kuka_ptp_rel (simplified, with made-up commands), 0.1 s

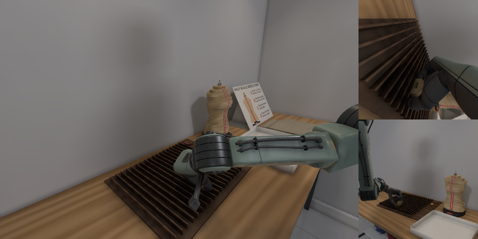R joints -39 7 83 -49 -85 36, 519 143 41, -6 -57 -82, 99 -11 0, 45, tips 19 12 149, 20 100 150, 8 52 90, -13 48 80. Torso joints 741. Camera 285 552 416, 57 -76 -31, -81 -59 -2

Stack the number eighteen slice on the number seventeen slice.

GRIP(43.2)
SET_thumb({thumb_x 0.1, thumb_y 2.3, thumb_z 0.0})
SET_index({index_x 0.0, index_y -1.2, index_z 0.0})
